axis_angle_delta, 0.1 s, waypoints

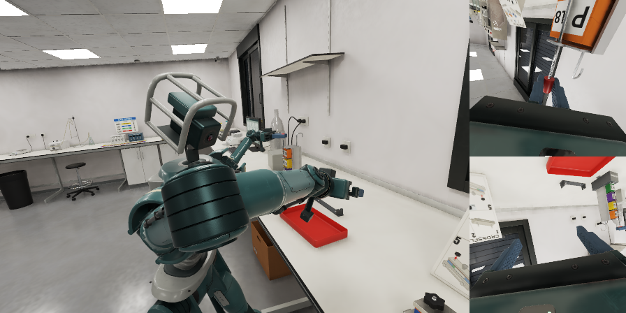R 459 33 1196, 43 81 -41, -88 47 -1, 110. L 272 614 1262, 94 -35 1, 35 94 0, 16. Base. Camera 359 -609 1463, -29 93 -24, 96 28 -9

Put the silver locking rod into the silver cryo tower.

right position: 0.0 -0.1 0.0; rotation: -0.04 -0.01 -1.00 0.6
left position: 0.0 0.0 -2.3; rotation: -0.16 0.95 -0.27 0.8; gripper: 0.0
base: 0.0 0.0 0.0
